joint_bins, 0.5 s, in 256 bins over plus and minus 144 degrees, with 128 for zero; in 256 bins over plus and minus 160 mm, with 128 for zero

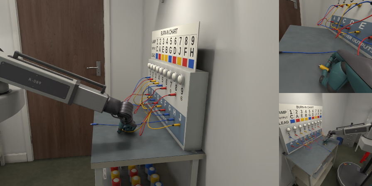R joints 3 67 112 48 -64 -59, 603 123 -6, -29 31 -90, 72 70 0, 0, tips 19 37 102, 19 58 103, 7 33 75, -8 29 68, -17 31 59. Torso joints 700. Base. Camera 415 -907 469, 26 94 -23, 97 -26 2

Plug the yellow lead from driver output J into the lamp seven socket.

128 130 121 127 127 129 0 128 129 127 128 126 127 128 128 125 128 128 125 128 128 127 128 128 128 128
